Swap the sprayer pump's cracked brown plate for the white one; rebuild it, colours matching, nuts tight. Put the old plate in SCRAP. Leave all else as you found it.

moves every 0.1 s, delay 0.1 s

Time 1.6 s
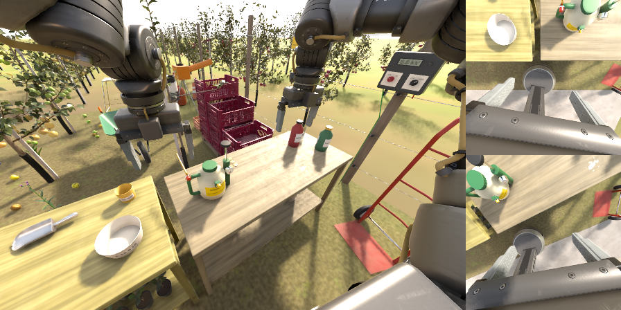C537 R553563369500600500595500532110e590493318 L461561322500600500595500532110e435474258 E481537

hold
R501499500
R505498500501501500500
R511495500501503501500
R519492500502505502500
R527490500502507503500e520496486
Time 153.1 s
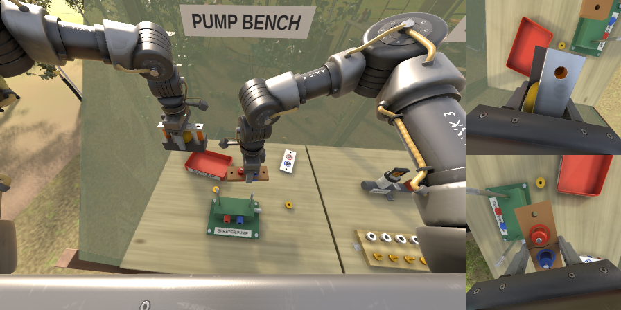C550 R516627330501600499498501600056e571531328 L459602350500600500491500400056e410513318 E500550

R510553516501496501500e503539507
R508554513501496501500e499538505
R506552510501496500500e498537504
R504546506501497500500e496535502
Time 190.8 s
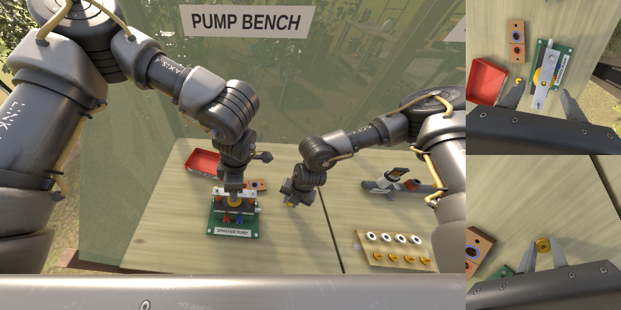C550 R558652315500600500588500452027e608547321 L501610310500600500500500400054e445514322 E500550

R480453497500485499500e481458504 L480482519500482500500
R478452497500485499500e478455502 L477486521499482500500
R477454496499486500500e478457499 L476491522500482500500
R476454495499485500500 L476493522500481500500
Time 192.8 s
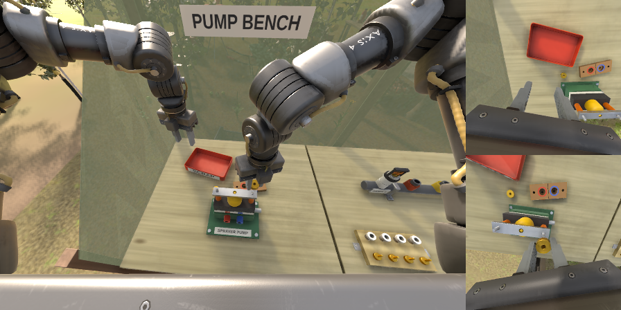C550 R517605308500600500596500527027e571507319 L459602350500600500594500466046e409514318 E500550

hold
R500506500
R500513500500500499500
R500516500
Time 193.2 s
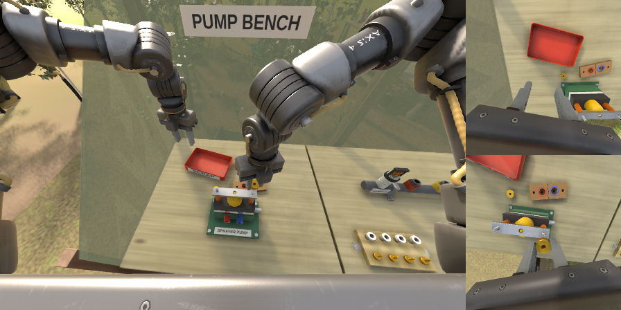C550 R517607308500600500596500527027e570509321 L458602350500600500594500467046e409514319 E500550

R500515500
R500512500
R500509500
R500506500
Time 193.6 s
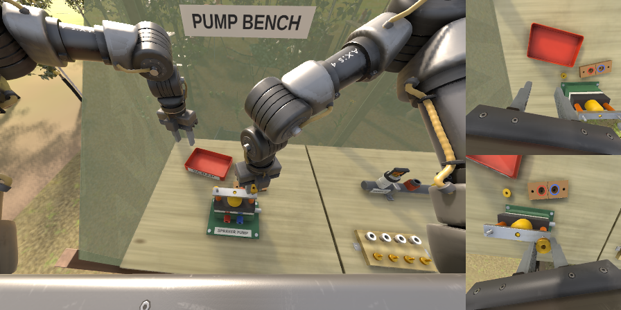C550 R517613308501600500596499527027e568514322 L458602350500600500594500467046e409514318 E500550

R500506499
hold
hold
hold
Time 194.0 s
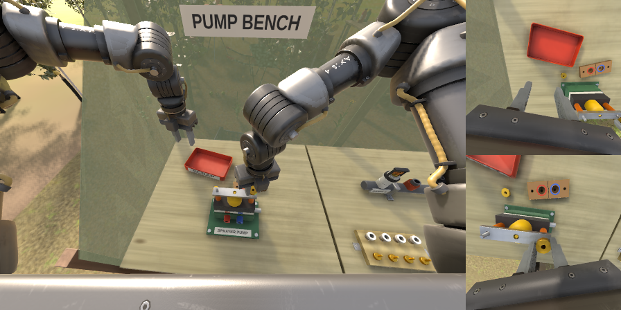C550 R517615308500600500596499527027e568515323 L458602350500600500594500467046e409514318 E500550

R501502500
R500505500
R500506500
R500505500500504500500
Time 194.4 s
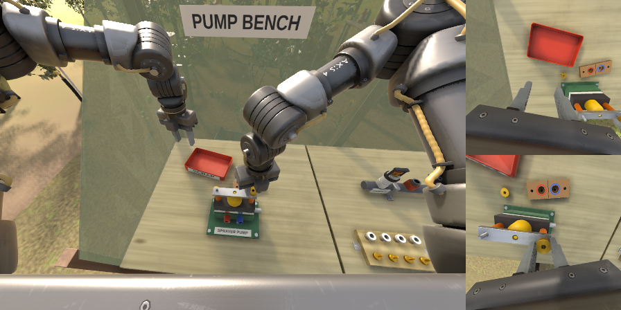C550 R517616308501600500596499527027e568516324 L458602350500600500594500467046e409514318 E500550

R500503500500523500500
R501502500500544500500e500501500
R501502500500555500500
R501502500500558500500
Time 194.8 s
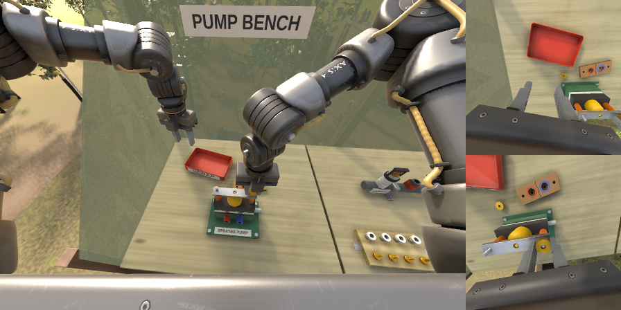C550 R517617308500600500597500477027e568517324 L458601350500600500594500467046e409514319 E500550

R501501500500558500500
R501501500500558500500e501502501
R501501500500558500500
R501501500500558500500
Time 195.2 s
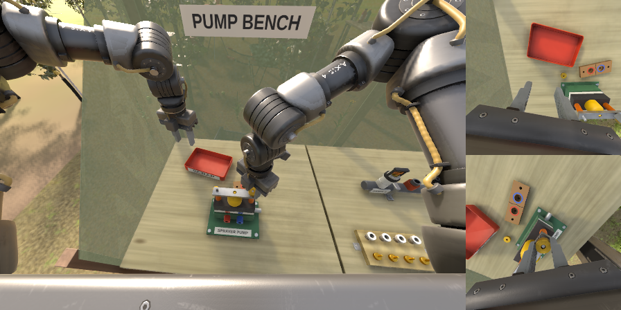C550 R517617308500600500550500414027e569518324 L458602350500600500594500467046e409514319 E500550

R501501500500559500500e500501500
R501501500500559500500
R501501499500558500500
R501501499500559500500e499501500
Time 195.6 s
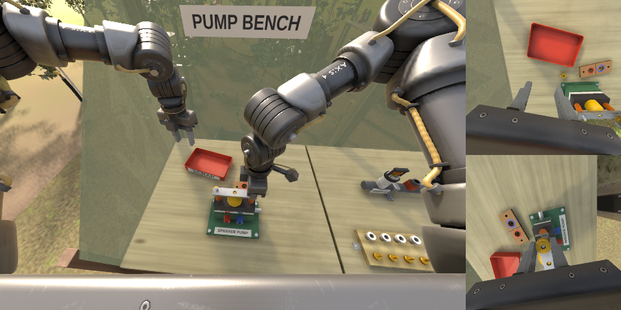C550 R517617308500600500480499402027e569518324 L459602350500600500594500467046e409514319 E500550

R501501499500559500500
R501501499500559500500
R500501499500558500500
R500501499500558500500e499501500
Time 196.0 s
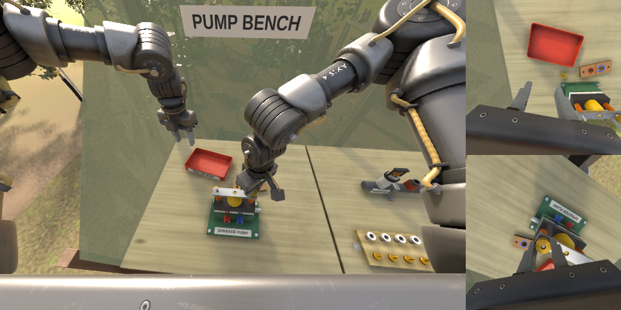C550 R517617308499600500410500457027e569519325 L459602350500600500594500467046e409514318 E500550

R500501499500559500500
R500501499500559500500
R500501499500558500500e498500500
R500501500500558500500
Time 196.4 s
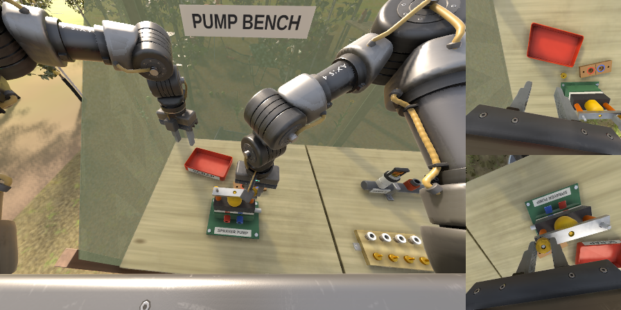C550 R517617308500600500407499537027e569519324 L458602350500600500594500467046e409514318 E500550

R500501500500558500500
R500501500500559500500
R500501500500558500500e499500500
R500501500500559500500
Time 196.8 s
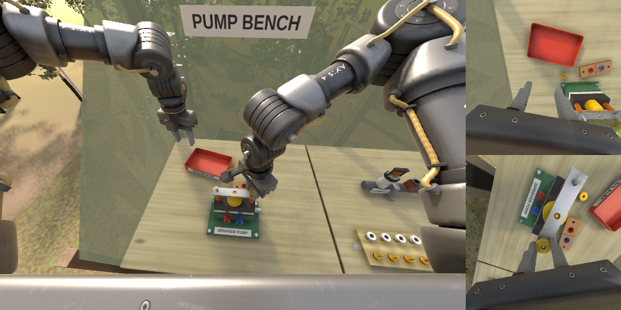C550 R517617308500600500463499593027e569519325 L458602350500600500594500467046e409514318 E500550

R500501500500559500500
R500501500500559500500
R500501500500559500500e498500500
R500500500500554500500
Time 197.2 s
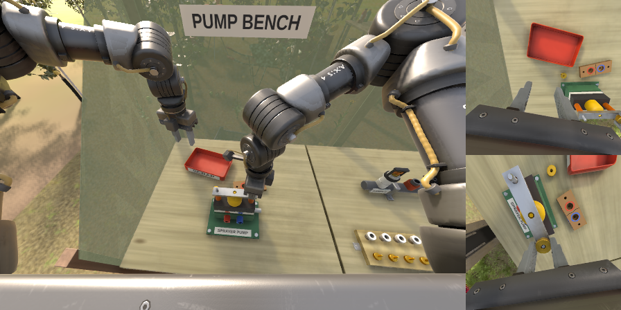C550 R517617308500600500544500590027e568519325 L458601350500600500594500467046e409514318 E500550

R500500500500535500500 L500500500
R500500500500515500500
hold
hold
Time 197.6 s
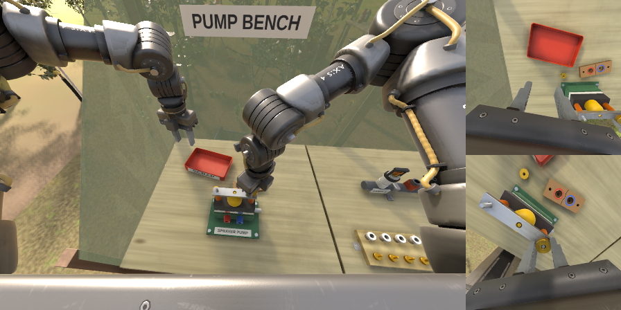C550 R517617308500600500570500572027e568520325 L459602350500600500594500467046e409514318 E500550

hold
hold
R500501500
hold
R500501501
hold
hold
R500501501500500500512
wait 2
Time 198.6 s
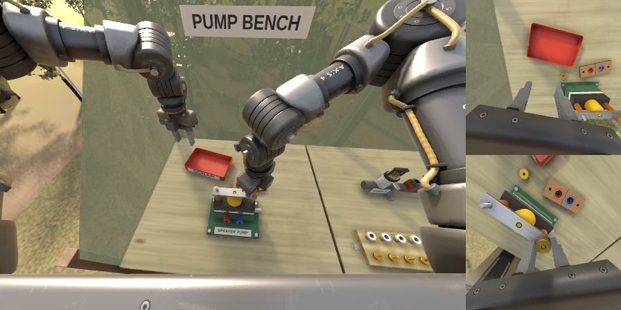C550 R517617308500600500570500572039e569520325 L459602350500600500594500467046e409514319 E500550

hold
R501500499500487500500
R501500499500465500500
R500500499500448500500e500499500
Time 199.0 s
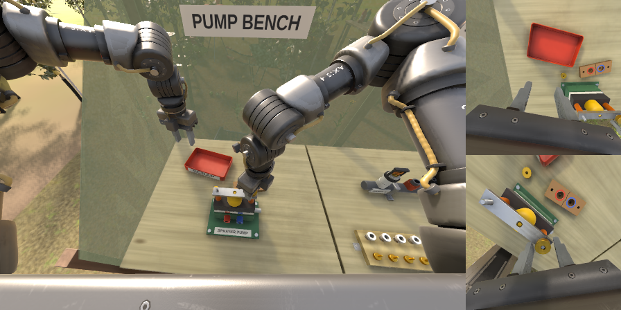C550 R517617308500600500552500585039e569520325 L459601350500600500594500467046e409514319 E500550

R500500500500442500500
R500500500500441500500e500496499
R500500500500441500500
R500499500500441500500
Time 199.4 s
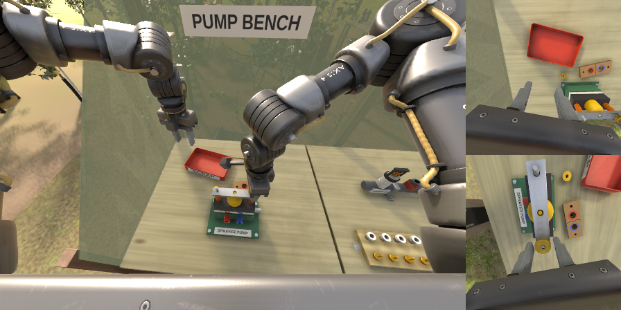C550 R517617308500600500473500596039e569519325 L459602350500600500594500467046e409514318 E500550

R500499499500441500500
R500500499500441500500e501498500
R500500500500441500500
R500500500500441500500
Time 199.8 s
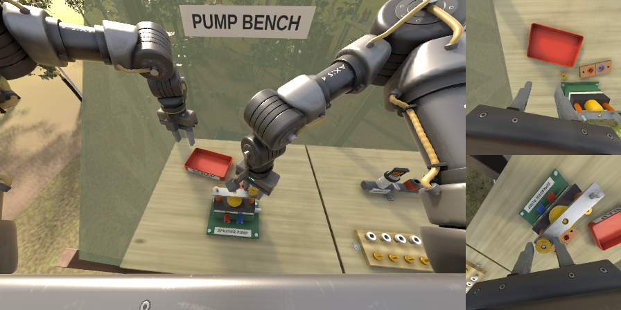C550 R517617308500600500416500554039e569519325 L459602350500600500594500467046e409514318 E500550

R500500500500441500500e500498499
R500500500500441500500
R500499500500441500500
R500499500500440500500
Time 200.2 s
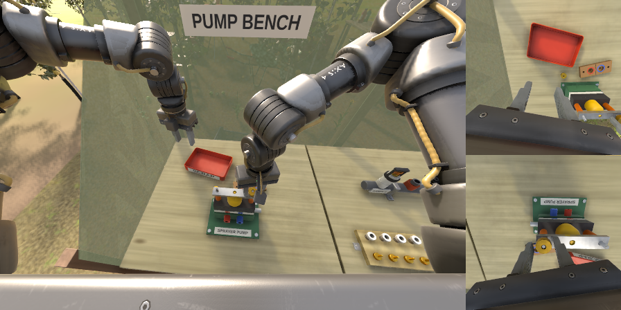C550 R517617308500600500407500464039e569519325 L459601350500600500594500467046e409514318 E500550

R500500500500441500500e500498500
R500500500500442500500
R500500500500442500500
R500500499500440500500e499498499
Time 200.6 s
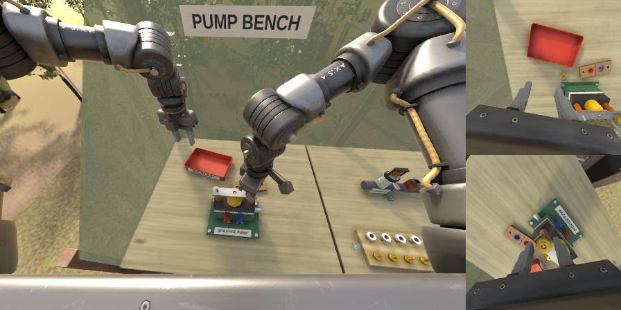C550 R517617308500600500465500406039e568519324 L459602350500600500594500467046e409514318 E500550

R500500500500441500500
R500500500500442500500
R500500500500441500500e498497499
R501500500500440500500
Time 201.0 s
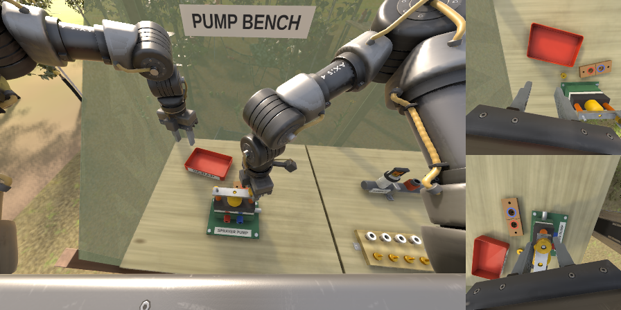C550 R517617308500600500537500407039e568518324 L459601350500600500594500467046e409514318 E500550

R500499500500441500500
R500500499499441500500
R500500500500441500500e499498499
R500500500500453500500
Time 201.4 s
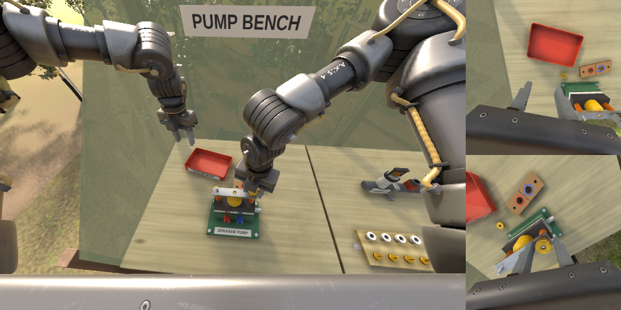C550 R517617308500600500597500475039e568517324 L459602350500600500594500467046e409514318 E500550

R500499500500475500500
hold
R500500500
hold
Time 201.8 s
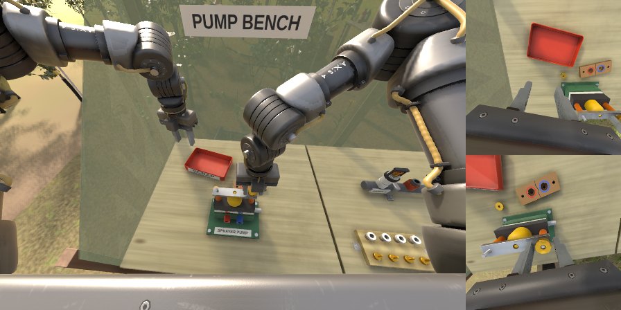C550 R517617308500600500600500497039e568517324 L459602350500600500594500467046e409514319 E500550

R500500500500500500461
hold
hold
hold
R501500499500504500500
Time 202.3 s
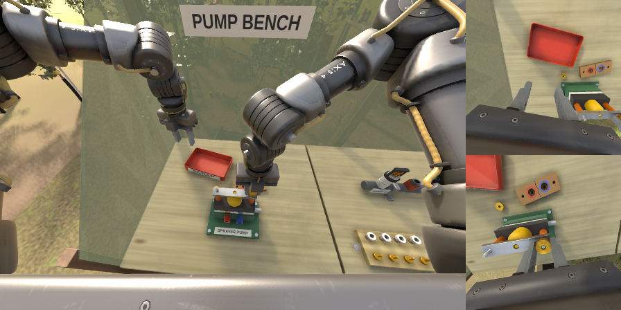C550 R517617308500600500600500497027e568517324 L459602350500600500594500467046e409514318 E500550

R501500499500524500500
R501500499500545500500
R501500499500557500500e500500500
R500500499500559500500
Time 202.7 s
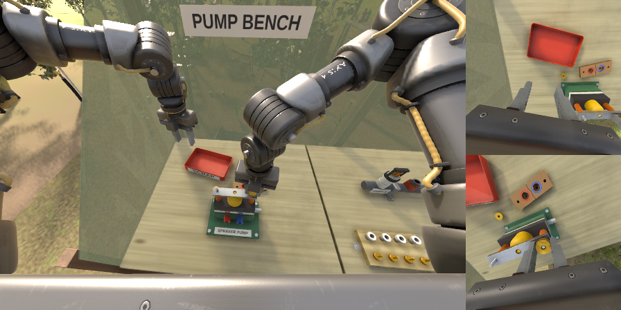C550 R517617308500600500594500466027e568517324 L459602350500600500594500467046e409514318 E500550

R500500500500558500500
R500500500500559500500
R500500500500559500500e500500500
R500500500500559500500
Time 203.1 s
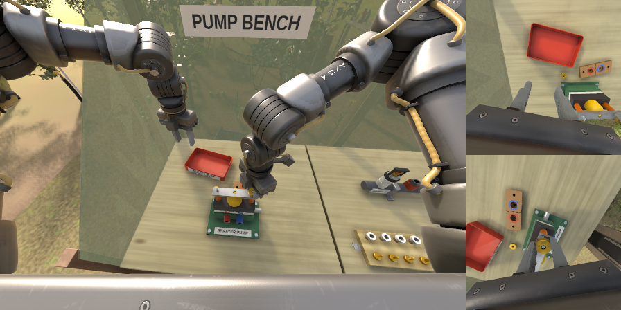C550 R517617308500600500528500404027e568518324 L459602350500600500594500467046e409514319 E500550

R500500500500559500500
R500500500500560500500
R500500500500559500500e500500500
R500500501500559500500
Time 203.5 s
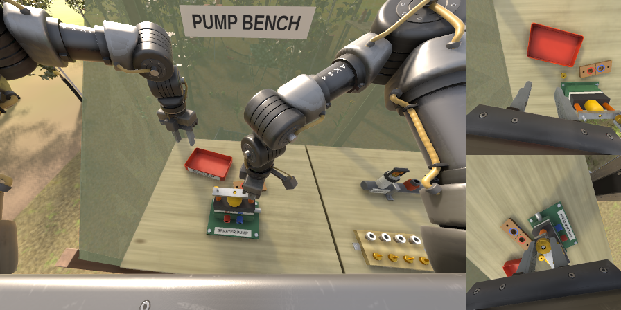C550 R517617308500600500447500415027e569519325 L459602350500600500594500467046e409514319 E500550

R500500501500559500500
R500500501500559500500e500500500
R500500501500558500500
R500500501500559500500
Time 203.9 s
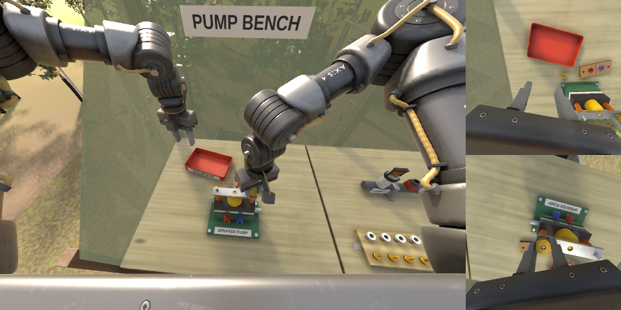C550 R517617308500600500404500472027e569519325 L459602350500600500594500467046e409514319 E500550

R500500501500559500500e501500500
R501500501500559500500
R501500501500559500500
R501500501500559500500
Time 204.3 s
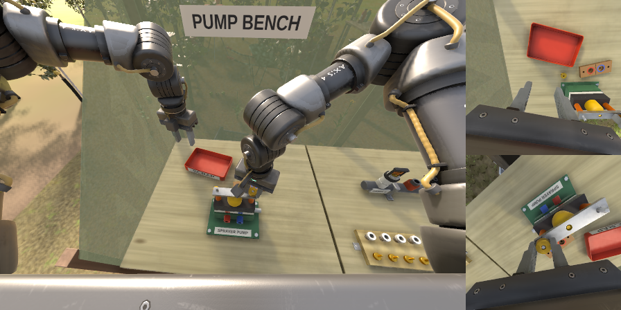C550 R517617308500600500421500561027e569519325 L459602350500600500594500467046e409514319 E500550

R501500501500559500500e500500500
R501500501500560500500
R501500501500559500500
R501500501500558500500e500499500
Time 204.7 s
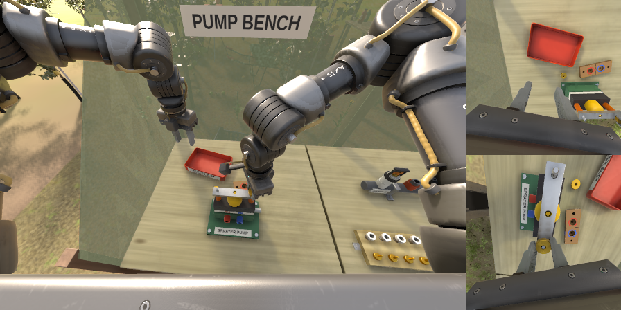C550 R517617308500600500492500600027e569520325 L459602350500600500594500467046e409514319 E500550

R502500500500559500500
R502500500500555500500
R501500500500536500500
R501500500500514500500
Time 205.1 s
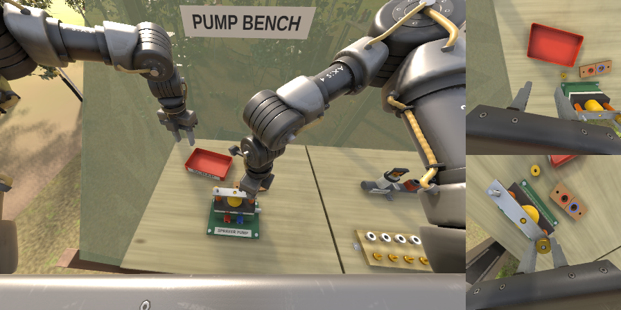C550 R517618308500600500565500576027e569521325 L459602350500600500594500467046e409514319 E500550

hold
hold
R501500500500500500512
hold
hold
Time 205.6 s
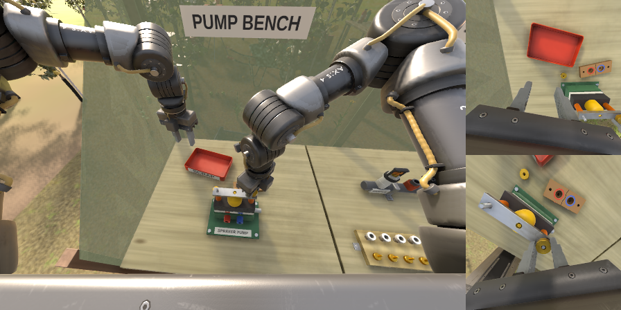C550 R517618308500600500570500572027e569521325 L459602350500600500594500467046e409514319 E500550

hold
R500500500500496500500
R500500500500477500500
R500500500500455500500e499496498
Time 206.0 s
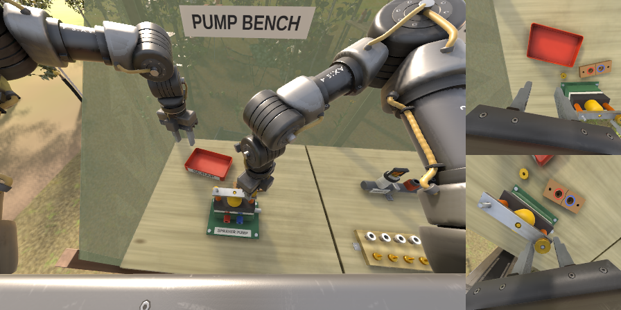C550 R517618308500600500568500573039e569521325 L459602350500600500594500467046e409514319 E500550

R500500499500444500500
R500500499500442500500
R500500499500441500500
R500500500500441500500
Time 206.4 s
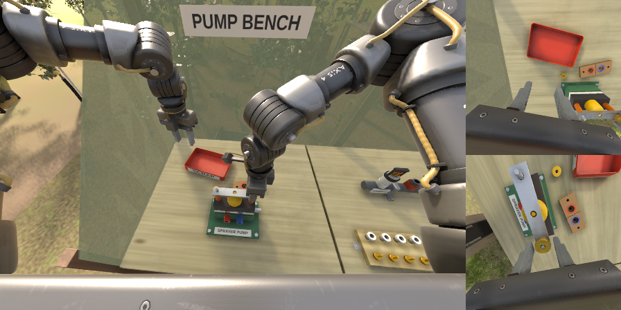C550 R517617308500600500493500600039e569520325 L459601350500600500594500467046e409514319 E500550

R500500500500441500500e499497499
R500500500500441500500
R499499500500441500500
R500500500500442500500
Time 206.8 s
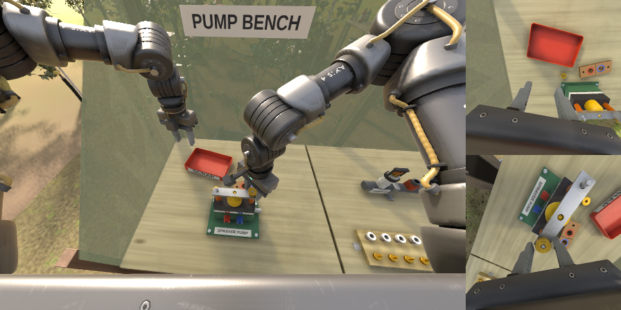C550 R517617308500600500421500562039e569519325 L459602350500600500594500467046e409514318 E500550

R500500500500441500500e501498500
R500500500500441500500
R500499500500441500500
R500500499500441500500e499497499
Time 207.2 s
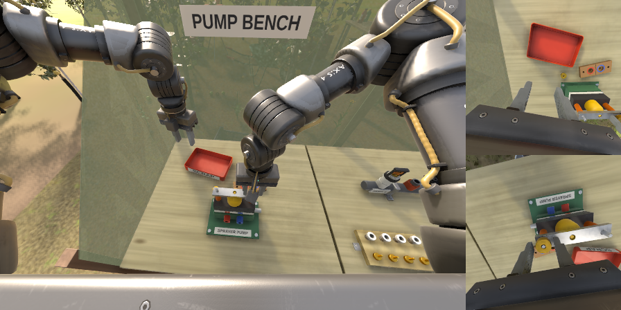C550 R517617308500600500401500483039e569519325 L459602350500600500594500467046e409514318 E500550

R500500499500441500500
R500500500500441500500
R500500500500442500500
R501500500500441500500e501499500
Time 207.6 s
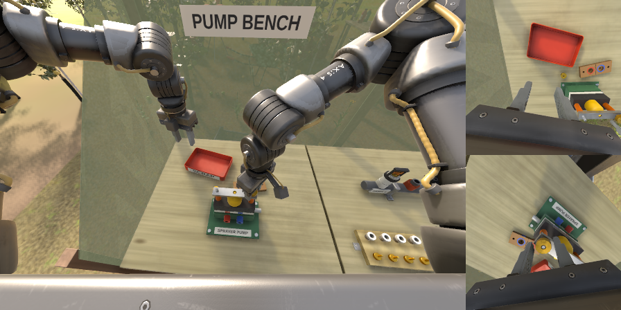C550 R517617308500600500447500415039e568519325 L459602350500600500594500467046e409514319 E500550

R501500500500442500500
R500500500500441500500e500497499
R500500500500441500500
R500499500500441500500
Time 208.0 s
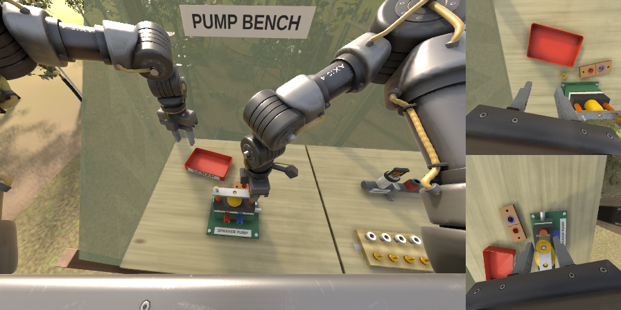C550 R517617308500600500528500404039e568518324 L459601350500600500594500467046e409514318 E500550

R500499500499442500500e499497499
R500500500499441500500
R500500500500441500500
R500500499500445500500
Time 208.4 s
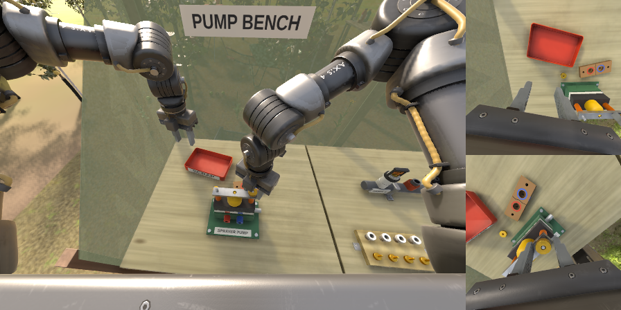C550 R517617308500600500590499456039e568517324 L459602350500600500594500467046e409514318 E500550

R500500500500465500500
R500500500500486500500
hold
hold
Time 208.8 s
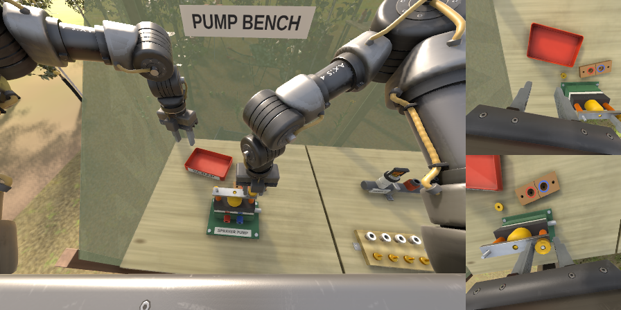C550 R518617308500600500600500496039e568518324 L459602350500600500594500467046e409514318 E500550

R499500500500500500461
hold
R500500499
hold
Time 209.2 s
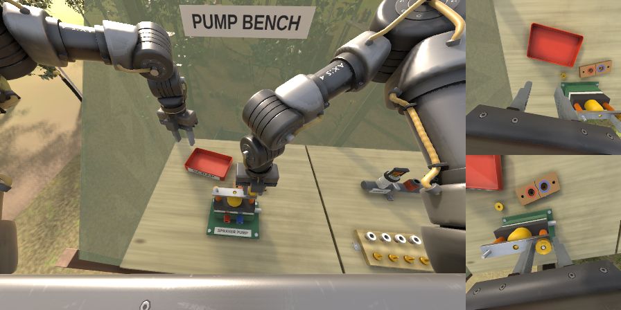C550 R517617308500600500600500496028e568518324 L459602350500600500594500467046e409514318 E500550

hold
hold
R501500500500513500500e499497499
R501500500500535500500
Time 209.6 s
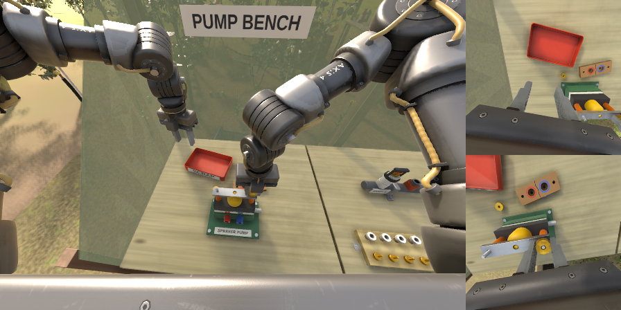C550 R517617308500600500600500491027e568517324 L459602350500600500594500467046e409514318 E500550

R501500500500552500500
R500500500500557500500
R500500500500559500500e500500500
R500500500500559500500
